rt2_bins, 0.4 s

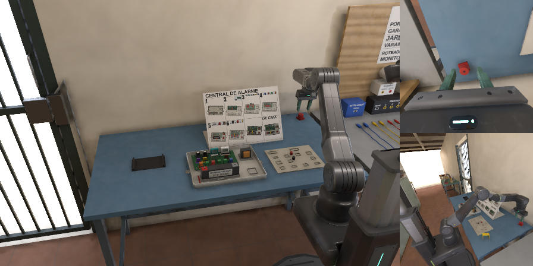R 760 -181 913, 13 1 -99, 6 100 1, 50. Base. Camera -752 668 1771, 84 -12 -53, -17 -99 -3

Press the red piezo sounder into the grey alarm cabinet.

0 147 119 105 128 127 139 139 128 128 128
